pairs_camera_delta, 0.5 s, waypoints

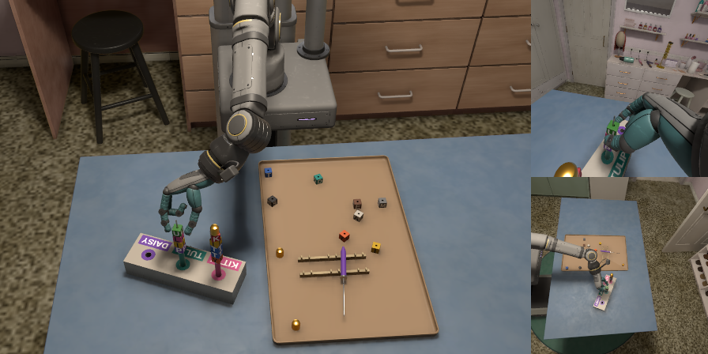R -158 91 1125, -12 98 19, -98 -14 14, 14, tips 13 21 105, 13 58 106, 5 36 61. Base. Camera 1852, 0 -70 -71

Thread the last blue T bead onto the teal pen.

position x=+91 y=-81 z=+120 rotation rx=-3.5 ry=+20.2 rz=+26.0 thumb thumb_x=+0 thumb_y=+0 thumb_z=+0 index index_x=+0 index_y=+0 index_z=+0 middle middle_x=+0 middle_y=+0 middle_z=+1 | base forward=+0 left=+0 turn_left=+0.0
